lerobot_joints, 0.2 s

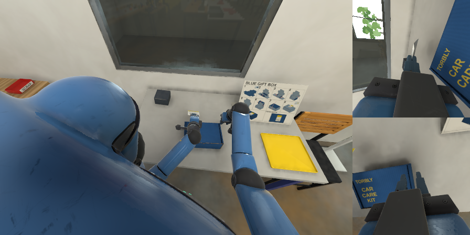R joints -32 44 57 3 -81 -8, 644 149 153, 26 22 -94, 65 -76 0, 27. L joints -4 -10 116 -45 -55 -43, 534 316 178, 74 53 -40, -33 -23 -91, 0. Torso joints 695. Base. Head 43 53. Camera 85 51 833, 44 41 -80, 68 -73 0
{"right_j1.pos": -31.9, "right_j2.pos": 43.7, "right_j3.pos": 56.6, "right_j4.pos": 2.9, "right_j5.pos": -80.6, "right_j6.pos": -8.2, "right_grip.pos": 29, "left_j1.pos": -3.6, "left_j2.pos": -10.0, "left_j3.pos": 116.2, "left_j4.pos": -44.6, "left_j5.pos": -55.2, "left_j6.pos": -42.9, "left_grip.pos": 0, "t1.pos": 695.0, "forward.pos": 0.0, "left.pos": 0.0, "turn_left.pos": 0.0, "pan.pos": 43.0, "tilt.pos": 52.9}

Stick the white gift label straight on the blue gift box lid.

{"right_j1.pos": -31.9, "right_j2.pos": 43.7, "right_j3.pos": 56.6, "right_j4.pos": 2.9, "right_j5.pos": -80.6, "right_j6.pos": -8.3, "right_grip.pos": 29, "left_j1.pos": -13.8, "left_j2.pos": -9.0, "left_j3.pos": 113.3, "left_j4.pos": -53.7, "left_j5.pos": -61.8, "left_j6.pos": -32.7, "left_grip.pos": 1, "t1.pos": 695.0, "forward.pos": 0.0, "left.pos": 0.0, "turn_left.pos": 0.0, "pan.pos": 42.9, "tilt.pos": 52.9}
